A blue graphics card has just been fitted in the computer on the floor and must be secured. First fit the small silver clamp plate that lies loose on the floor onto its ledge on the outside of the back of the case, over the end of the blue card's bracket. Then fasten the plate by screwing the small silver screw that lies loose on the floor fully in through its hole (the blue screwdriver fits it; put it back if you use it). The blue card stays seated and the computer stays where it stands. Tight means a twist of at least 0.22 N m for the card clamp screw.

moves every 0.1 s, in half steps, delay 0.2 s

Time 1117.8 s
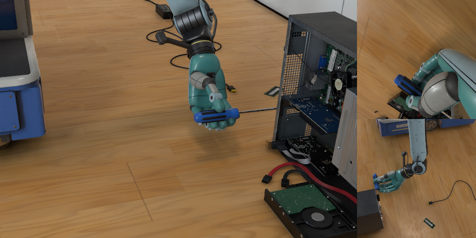C529 R524622480534506406490600503018t519539648i526575650m505574650r485573645l467570630e453500512

R504486498530500512500e535418482
R504490500534502509500
R503502507529508499500
R501518514519512488500
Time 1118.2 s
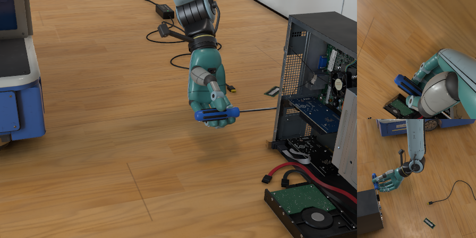C529 R524621479534519408484598514018t519539648i526575650m505574650r485573645l467570630e458489510

R501522514502512482500
R503518511484508483500
R503512507473504486500
R502506504467500489500
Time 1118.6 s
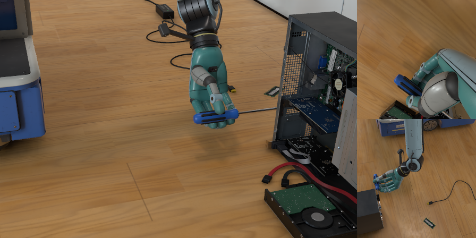C529 R524624481531522407491598520018t519539648i526575650m505574650r485573645l467570630e457491510

R502492497472494499500
R505478489481488512500
R506474487498488518500
R505478491516492517500
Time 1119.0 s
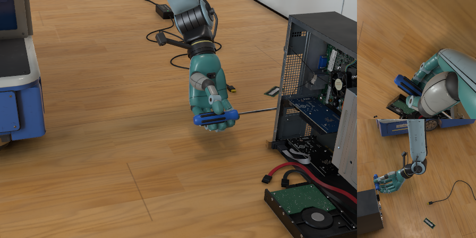C529 R524624481531508405494600506018t519539648i525575650m505574650r485573645l467570630e453501511

R503484495528498515500
R503490499533500511500
R501504506529506499500
R501518514520512487500
